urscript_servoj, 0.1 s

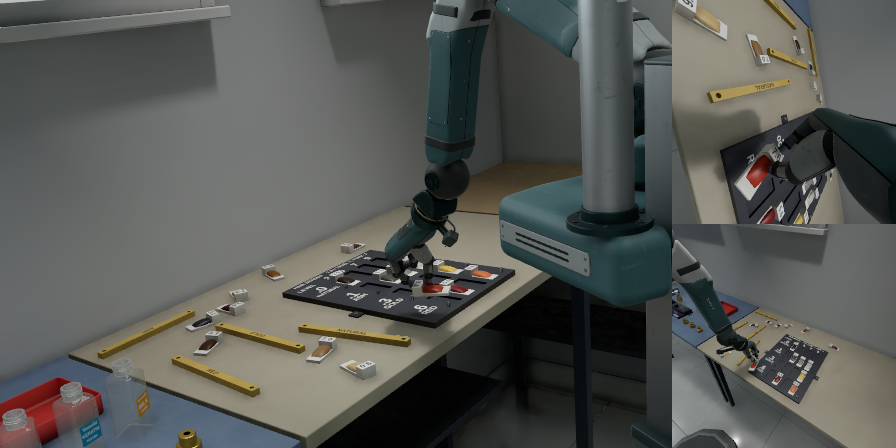R joints -18 48 121 -25 -45, 528 138 80, 24 -37 -90, 60 79 -16, 5, tips 15 33 124, 15 62 125, 7 44 65. Torso joints 799. Base. Camera -740 707 582, 92 -30 -26, -34 -93 -11
servoj([-0.3135, 0.8351, 2.1172, -0.4322, -0.7867])
rq_move(241)
set_thumb([0.015, 0.033, 0.124])
set_index([0.015, 0.062, 0.125])
set_middle([0.007, 0.044, 0.065])
set_torso([0.799])
set_base([0.000, 0.000, 0.0000])

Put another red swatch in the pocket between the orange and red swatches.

servoj([-0.2052, 0.8653, 2.0072, -0.3328, -0.7903])
rq_move(255)
set_thumb([0.016, 0.039, 0.123])
set_index([0.016, 0.056, 0.124])
set_base([0.000, 0.000, -0.0002])
